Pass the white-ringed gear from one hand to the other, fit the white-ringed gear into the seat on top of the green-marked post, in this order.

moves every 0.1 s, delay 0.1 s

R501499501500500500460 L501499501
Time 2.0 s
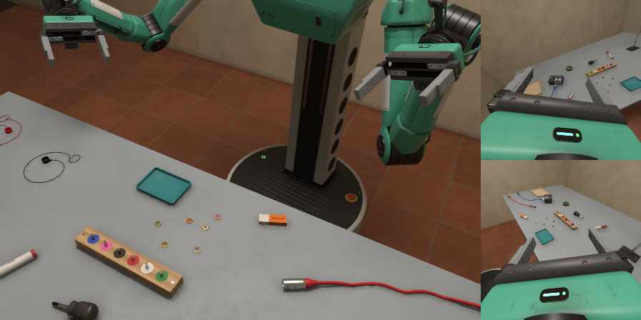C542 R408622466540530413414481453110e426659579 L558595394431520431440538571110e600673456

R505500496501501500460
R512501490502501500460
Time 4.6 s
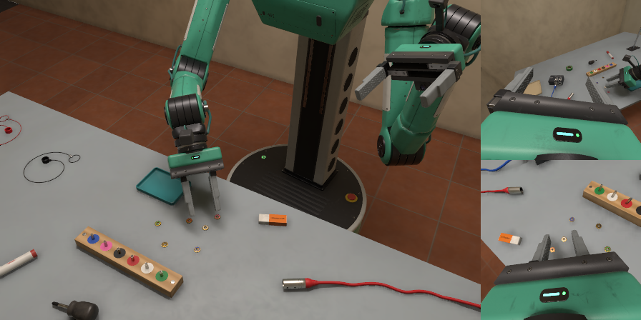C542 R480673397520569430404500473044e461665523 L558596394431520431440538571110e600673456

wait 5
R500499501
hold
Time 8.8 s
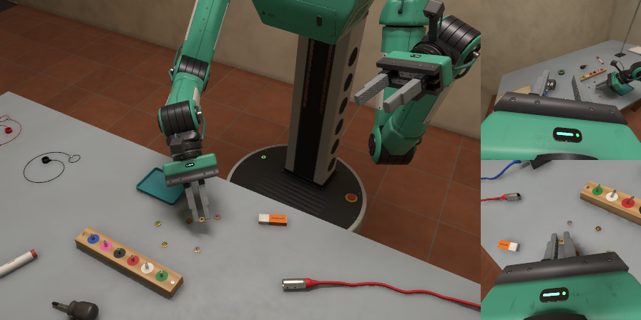C542 R478673393524567430403509476013e462664521 L550597391423517439444529578037e595674458

R485474496502504481500 L463507492504509508500
R483475496502505481500 L463507492504509508500
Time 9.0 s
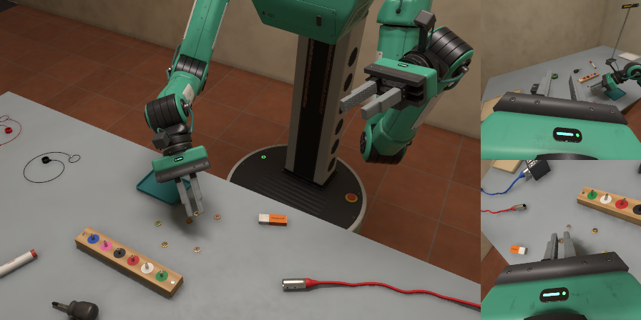C542 R476667393531565430405523479013e462662519 L542599389418514445448524582035e590675459

R482476495501505482500 L463508493504508508500
R480476495501505482500e499491489 L463507493503508507500
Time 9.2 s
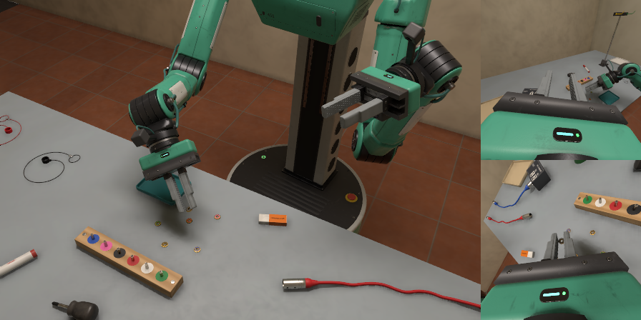C542 R472662391537561430408536483013e461661517 L534601387414510450453518586035e585675460

R479477495502505481500e499490488 L463507492503507507500
R478478494502505481500e497489487 L463507492504507507500
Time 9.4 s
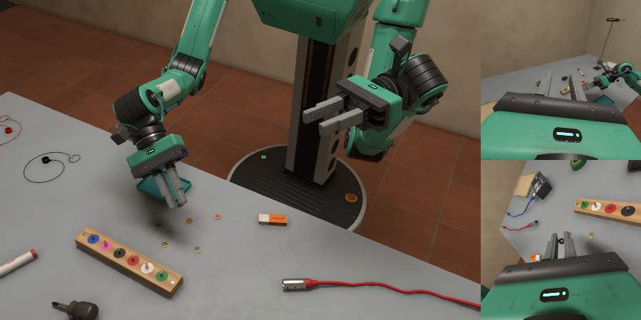C542 R467657390543556429414549487013e460659515 L526602385411507456457514589035e580675462

R476480493502505482500 L463507492504507506500
R476480493502505482500 L463507492503507506500
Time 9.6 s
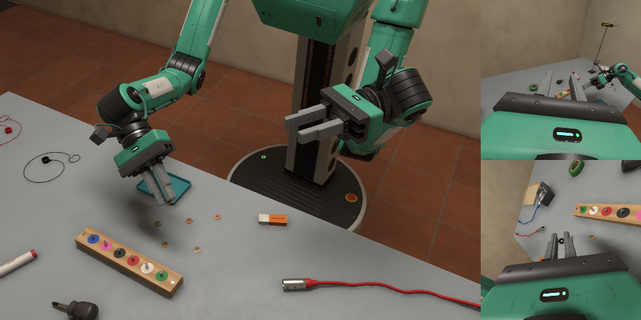C542 R463653388548551429421561491013e460657513 L518604383408503461461509592035e576674463

R476481493502505482500 L463507493503507507500
R476482493502505482500 L464507492503506507500
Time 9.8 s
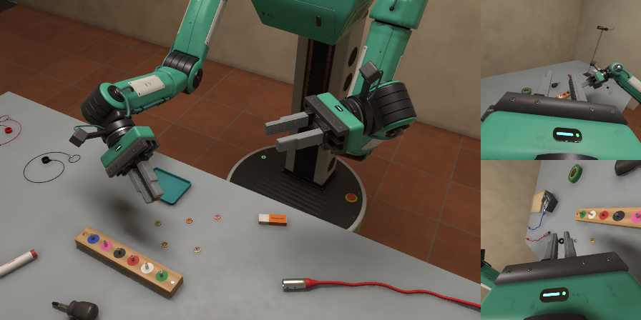C542 R457649386552546428430571495013e458654510 L510606381406500466466505594035e571673462

R476483493501505482500 L464507492503506506500
R476483492501505482500 L464508493503507506500
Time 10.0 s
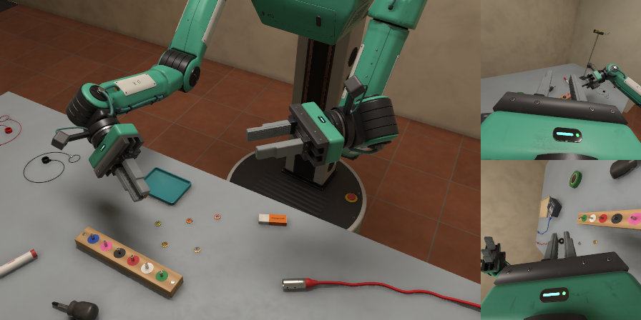C542 R452645384555540427440580498013e457651508 L502608379405496470470501595035e567672463

R477484492502506481500 L464507493503507506500
R478485492502506481500 L464507492503507506500
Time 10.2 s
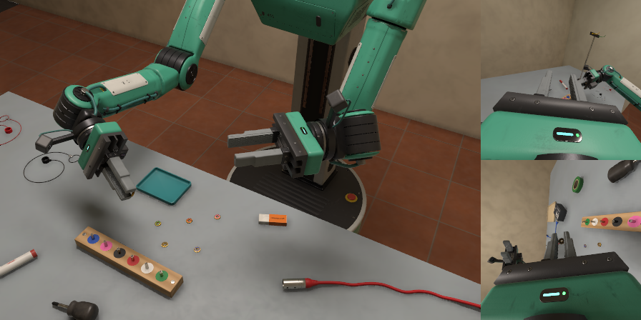C542 R447642382557533425452588501013e456648506 L494609377403492476476498597035e563671462

R479486492502505482500 L464507493504507506500
R480486492502505482500 L465508493504506506500
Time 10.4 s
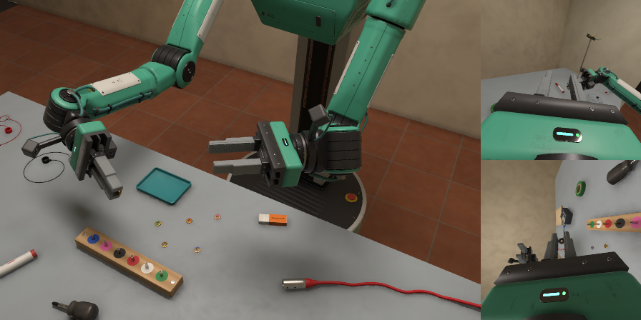C542 R442639380558526423465593504013e455645504 L486611375403488481481494598035e559669461

R482487493502505482500 L465508493503506507500
R484488493502505482500 L465508494503507507500
